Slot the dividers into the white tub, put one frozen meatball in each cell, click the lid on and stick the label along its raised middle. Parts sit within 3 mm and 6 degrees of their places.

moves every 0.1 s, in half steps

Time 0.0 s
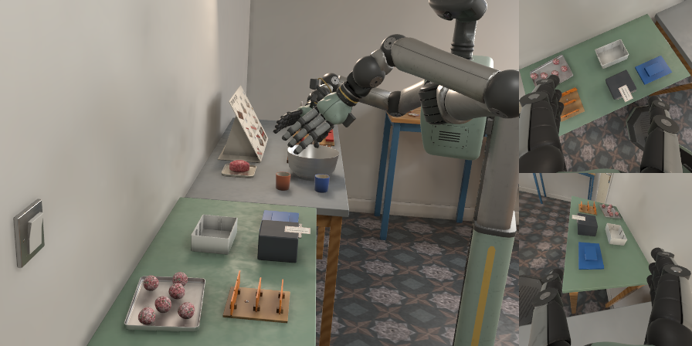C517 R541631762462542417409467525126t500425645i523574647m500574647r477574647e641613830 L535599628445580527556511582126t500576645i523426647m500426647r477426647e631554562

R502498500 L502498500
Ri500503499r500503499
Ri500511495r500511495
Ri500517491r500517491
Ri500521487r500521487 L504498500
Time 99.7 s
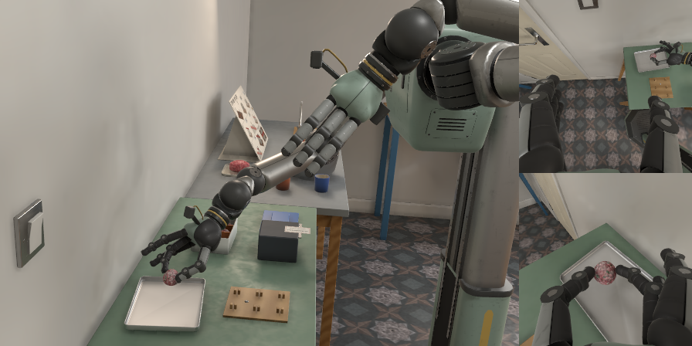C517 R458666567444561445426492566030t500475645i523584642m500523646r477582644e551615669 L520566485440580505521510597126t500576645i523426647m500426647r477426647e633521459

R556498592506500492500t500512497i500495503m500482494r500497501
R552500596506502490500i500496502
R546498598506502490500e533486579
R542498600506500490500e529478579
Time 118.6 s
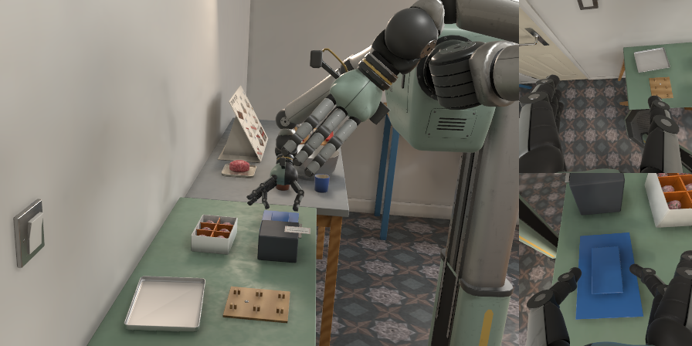C517 R527677709493571430401500510073t500454645i523602629m500544646r477602629e581569734 L520566485440580504521511597126t500576645i523426647m500426647r477426647e633521459

R499532486502502498500
R499534486
R498528490
R500518492
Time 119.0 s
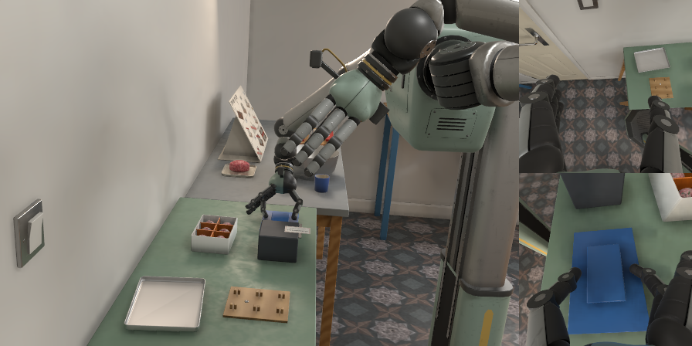C517 R527684706493571430401501511073t500454645i523602629m500544646r477602629e579575732 L519566485440580504521511597126t500576645i523426647m500426647r477426647e633521459

R502508494
R504502500
hold
hold
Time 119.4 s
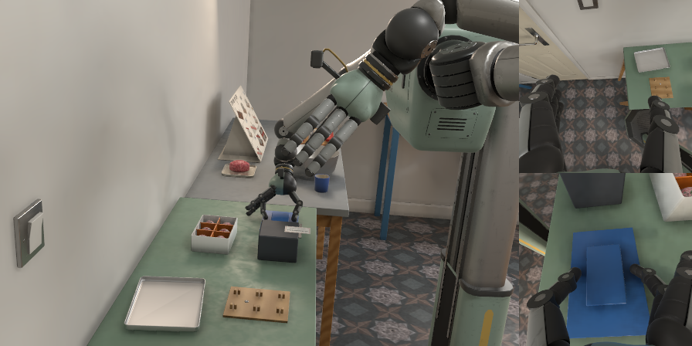C517 R527684706493571430401501511073t500454645i523602629m500545646r477602629e579576731 L520566485440580504521511597126t500576645i523426647m500426647r477426647e633521459

hold
R504502502500498500500t500504500m500496500
R506502502t500508500m500493500
R506502502t500511500m500489500
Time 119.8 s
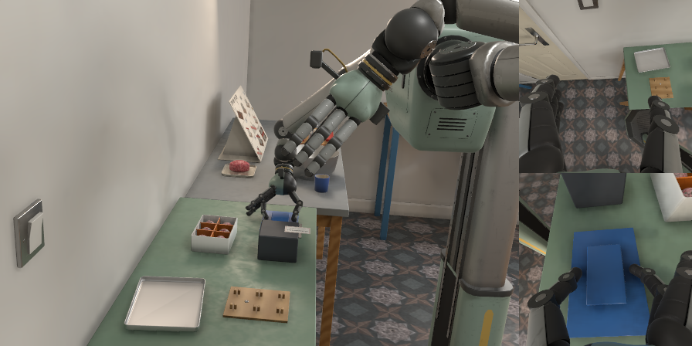C517 R527684706493571430401501510071t500455645i523602629m500544646r477602629e578576731 L520566485440580504521511597126t500576645i523426647m500426647r477426647e633521459

Rt500512500m500488500
Rt500512500m500488500
Rt500501500m500499500
Rt500513498i500498502m500480496r500497503
